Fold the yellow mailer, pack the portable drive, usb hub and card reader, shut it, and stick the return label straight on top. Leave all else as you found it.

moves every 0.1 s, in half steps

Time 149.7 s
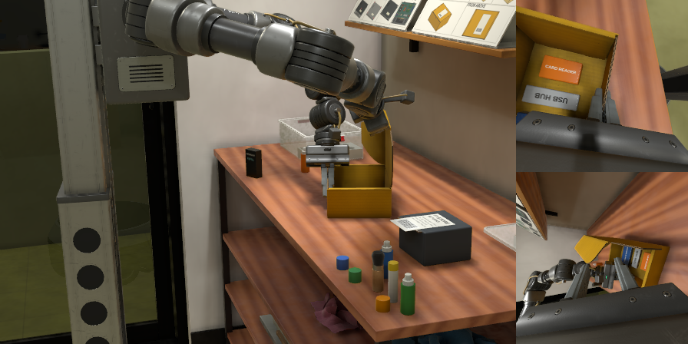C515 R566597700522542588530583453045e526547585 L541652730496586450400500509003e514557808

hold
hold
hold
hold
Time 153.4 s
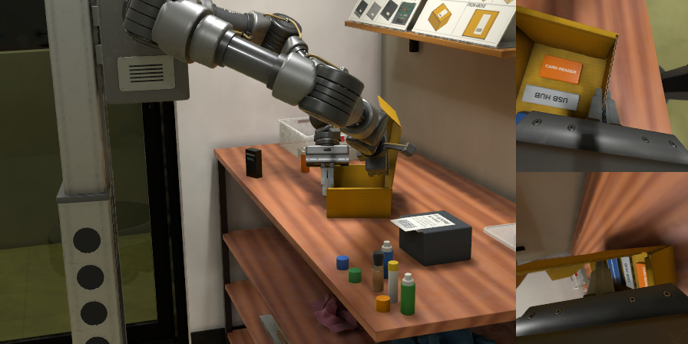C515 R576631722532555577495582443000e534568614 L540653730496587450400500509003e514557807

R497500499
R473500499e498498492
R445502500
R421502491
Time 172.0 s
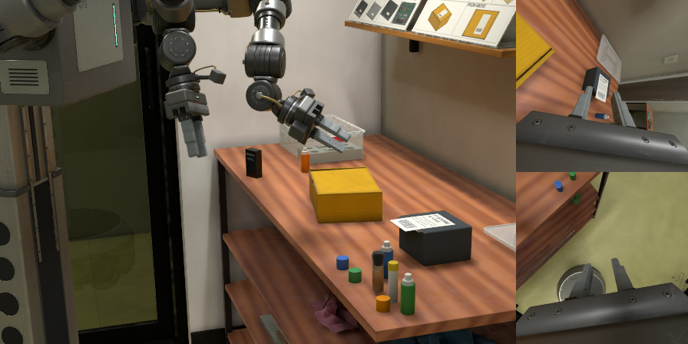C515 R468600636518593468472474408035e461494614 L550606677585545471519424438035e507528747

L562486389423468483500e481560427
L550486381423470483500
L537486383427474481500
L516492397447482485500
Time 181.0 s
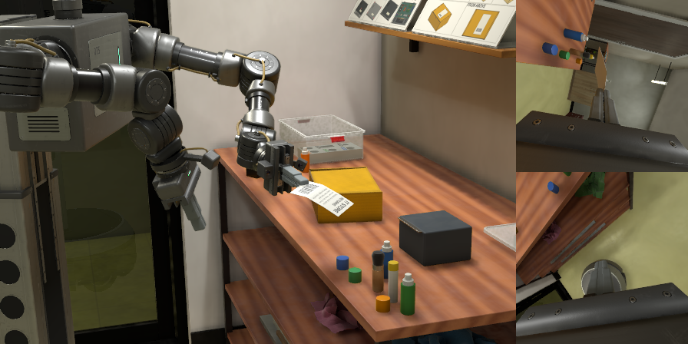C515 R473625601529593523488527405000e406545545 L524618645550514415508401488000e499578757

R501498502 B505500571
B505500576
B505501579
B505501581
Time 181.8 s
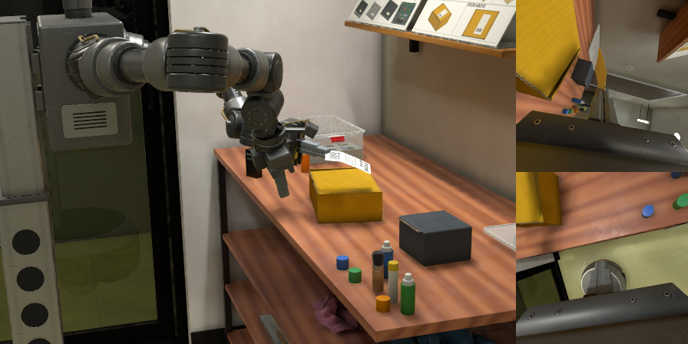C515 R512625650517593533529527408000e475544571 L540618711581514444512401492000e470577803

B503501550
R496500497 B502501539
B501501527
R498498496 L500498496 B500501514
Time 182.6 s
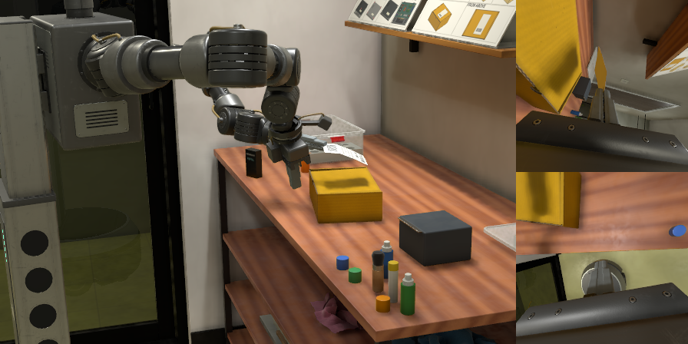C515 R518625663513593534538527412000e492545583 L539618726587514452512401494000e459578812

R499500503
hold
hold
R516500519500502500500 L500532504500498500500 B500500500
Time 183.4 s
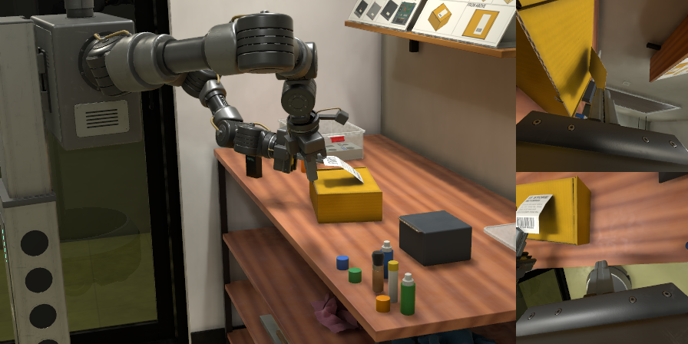C515 R530625678513594532531527409000e503540597 L539627729587514454512401494000e457585811

R573498589498518505500
R573496589498518505500
R571498590498518505500
R574498591498518505500
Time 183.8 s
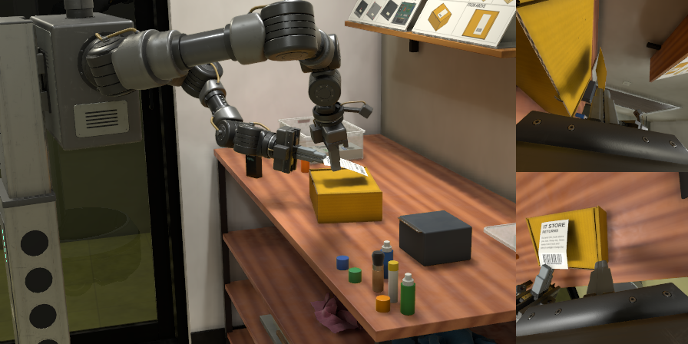C515 R544625696513595529518526405000e515537619 L539627728587514454512401494000e457585811

R574498591497518504500e533496617
R574496591497518504500e526494625
R570496586497516504500
R559496574498512501500
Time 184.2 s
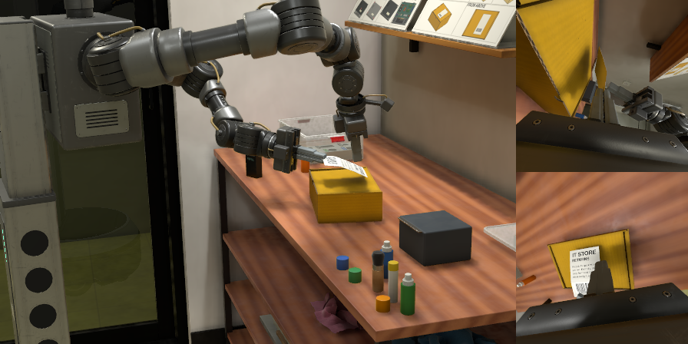C515 R559624715513596525506525403000e520537644 L539627728587514454513401494000e457585811

R547498557498508501500
R527500529
hold
hold
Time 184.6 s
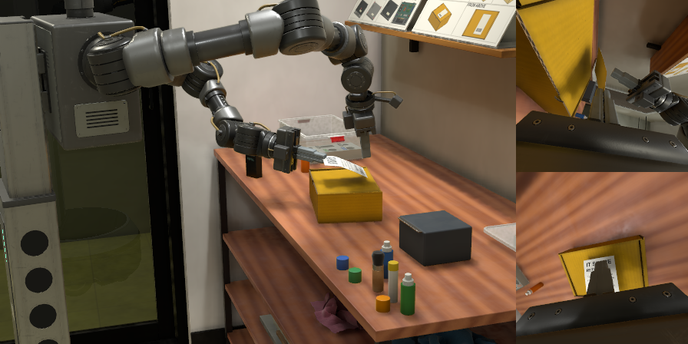C515 R564624721513596524503524403000e521538655 L539627728587514454513401494000e457585811

hold
hold
hold
hold
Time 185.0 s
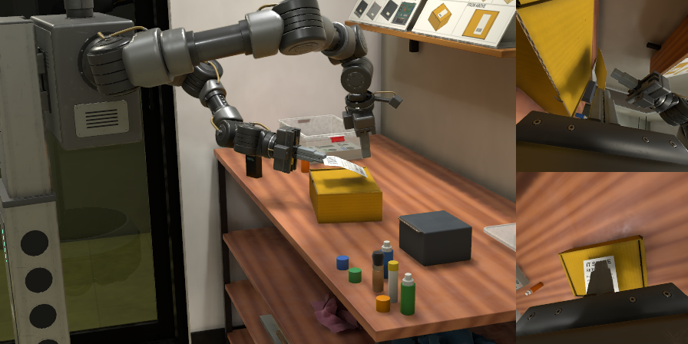C515 R564624721513596524503524403000e521538655 L539627728587514454512401494000e457585811

hold
R500514509 L500512500
R500528520 L500524500500502500500
R499538527500502500500 L498540501500504500500
R500538524 L499544503500504500500e486542493
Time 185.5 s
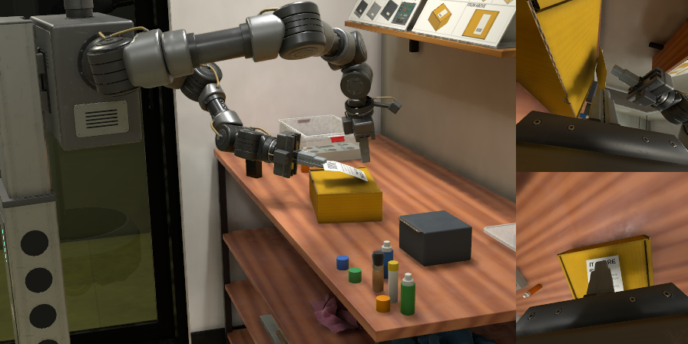C515 R564629724513596524503524403000e521541659 L539631728587514452512401493000e456588810

R499544521 L497542499500504500500e484542494
R500548513 L497532499
R499542512 L500518500
R501532506
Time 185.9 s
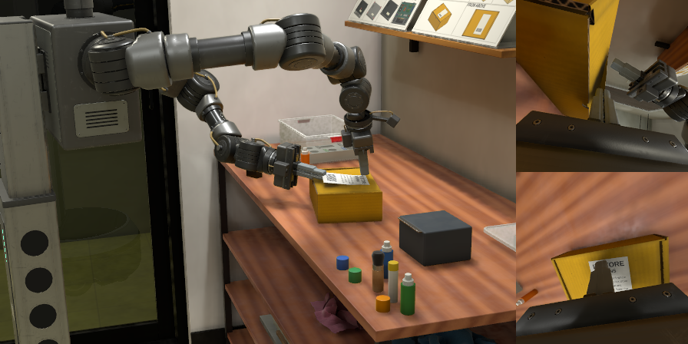C515 R564638727513596524502524403000e521548663 L539638728586514451512401493000e454594809

R499520503
R500512500 L497498499
R500506500
hold
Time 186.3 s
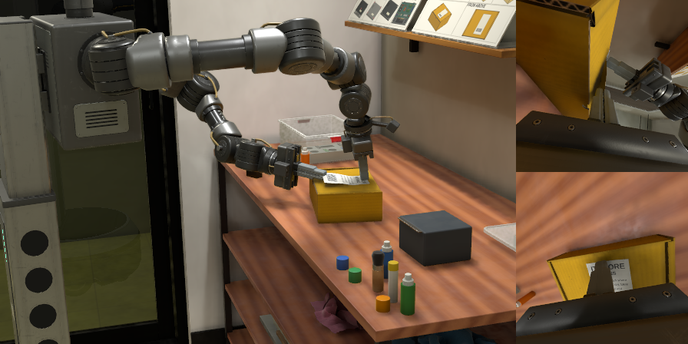C515 R563641727513596524502524403000e521550664 L539638728586514451512401493000e454594809

hold
L497500499500502500514
hold
hold
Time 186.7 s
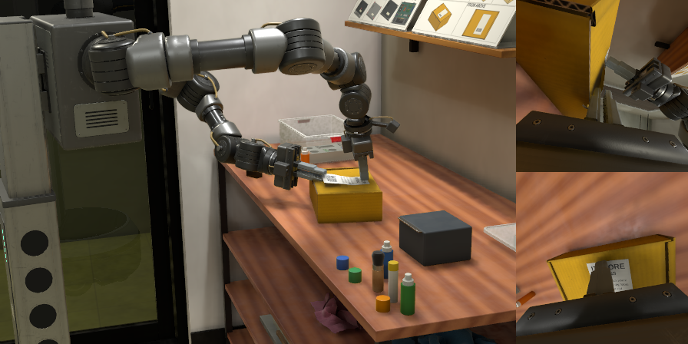C515 R563641727513596524502524403000e521550664 L539637728586513451512401494012e454594809

L498504501
hold
hold
L494504505
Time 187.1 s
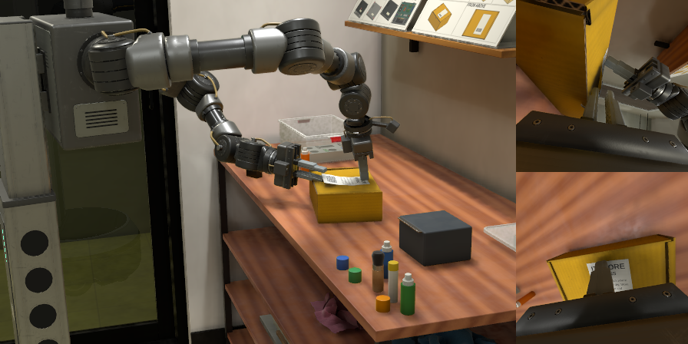C515 R563641727513596524502524403000e521550664 L539637728586513451512401493013e454594809

L481504511
L466504516501498502500
L450508515504498505500
L445512500507498510495e492494521
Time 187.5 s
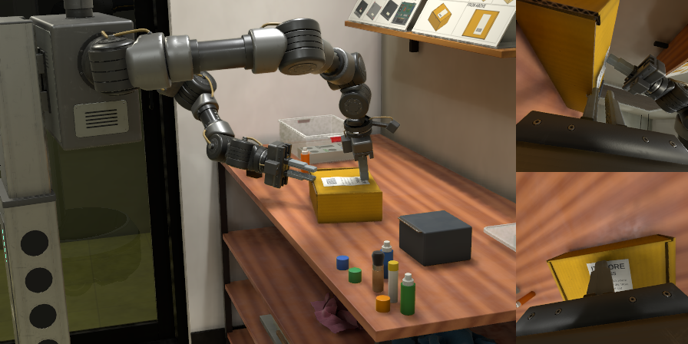C515 R563641727513596524502524403000e521550664 L531637730586515452513401492013e452594813

L449518477509498514500e503492501
L464530462507498514488
L494532459504498509500
L515524471
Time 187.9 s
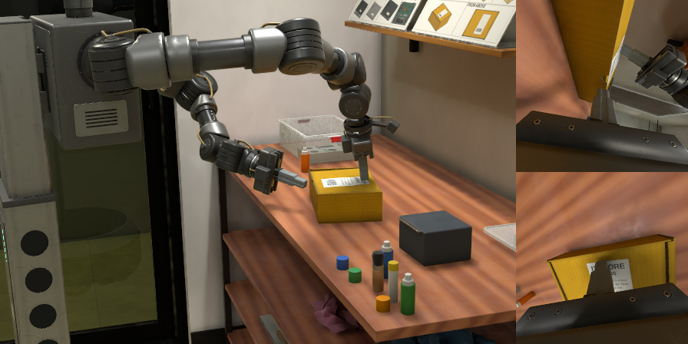C515 R563641727513596524502524403000e521550664 L527643724585524454521403488000e453595811

L520512486
R496504500 L514502498
R485504501
R471504500
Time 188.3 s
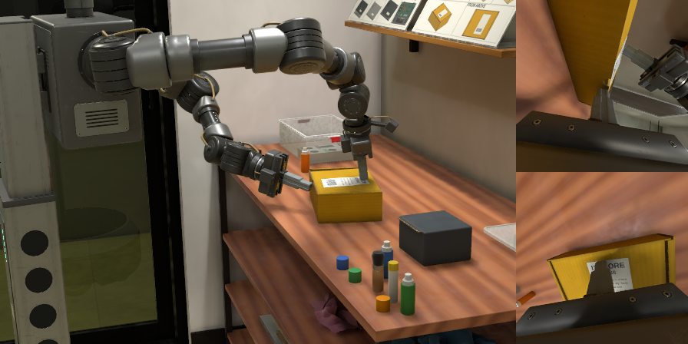C515 R562640728514596524502524403000e521549663 L529644723585524454521403488000e454595808

R455506499
R449506500
R447506501
R451506499
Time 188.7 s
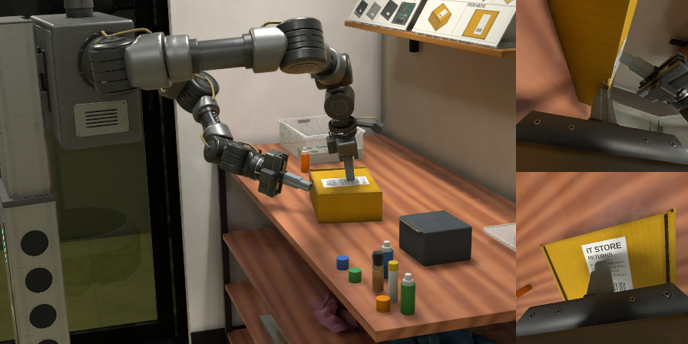C515 R553641727514596524502524403000e522549659 L529644723585524454521403488000e454595808

R450506497
R449506500
R447506501
R452506501e500498496
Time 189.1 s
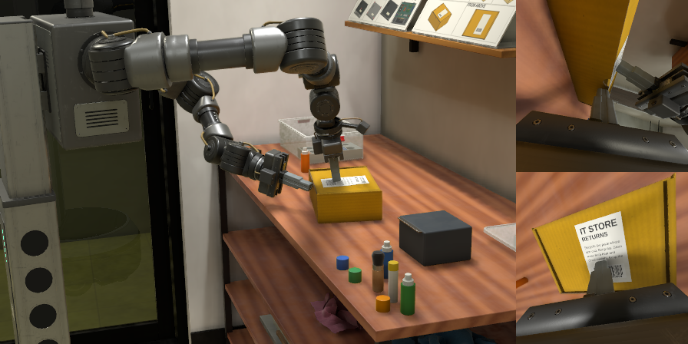C515 R544641727514596524502524403000e522548656 L529644723585524454521403488000e454595808

R458508500e500498496
R471506500e500500500
R485504501e500502500
Re500502500
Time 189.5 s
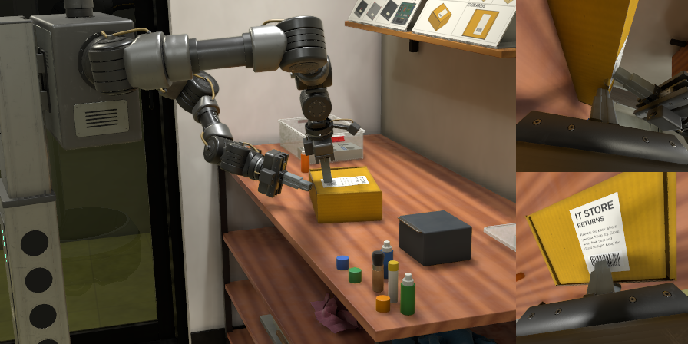C515 R540641727514596524502524403000e522548655 L529644723585524454521403488000e454595808

hold
hold
R496484500501500502540
R496462497 L496498502500500500540
R500440482500500500500 L480492505
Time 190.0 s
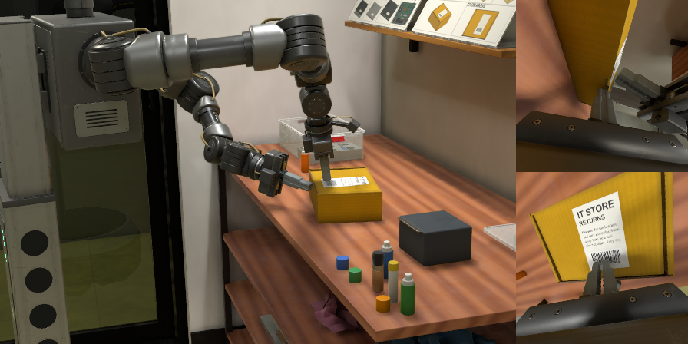C515 R540638727513596524502524403013e522546654 L529644723585524454521403488000e454595809

R497432461 L462482514
R494438441 L452466534e487476548
R493450430 L452452552e474474567
R495466434 L459454553e463486571
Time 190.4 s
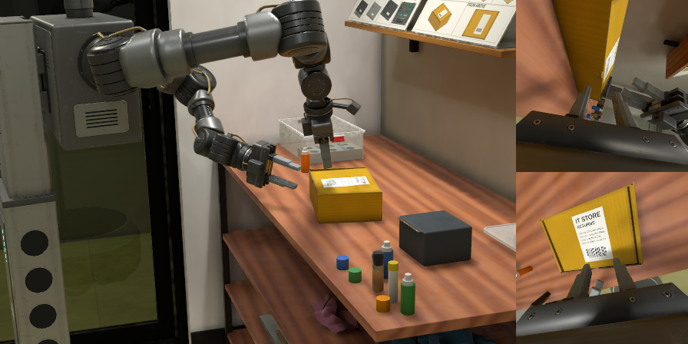C515 R539626716514596524502524403040e520538642 L520637729585524454521403488040e450592818

R497476451 L469466541
R498486472 L483480526
hold
hold
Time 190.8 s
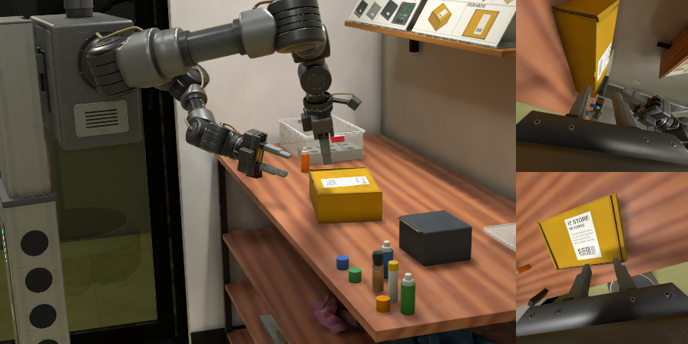C515 R538622709513596524503524403040e519535635 L516633735585524454521403488040e446590825

hold
hold
hold
hold
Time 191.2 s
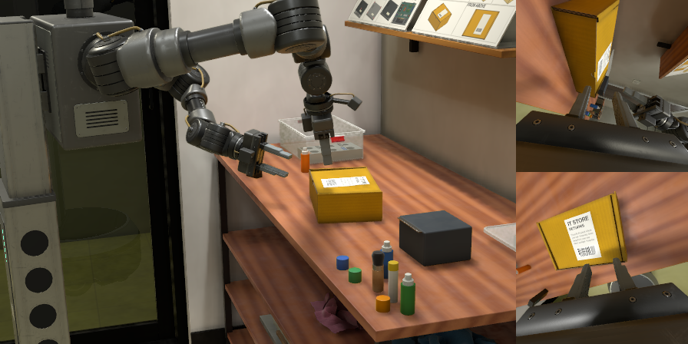C515 R538622709513596524502524403040e519535635 L516633735585524454521403488040e446590825

hold
hold
hold
hold
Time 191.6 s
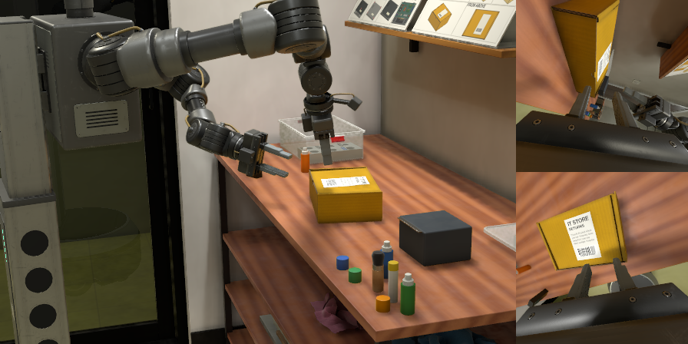C515 R539623709513596524502524403040e519535636 L516633735585524454521403488040e446590825

done
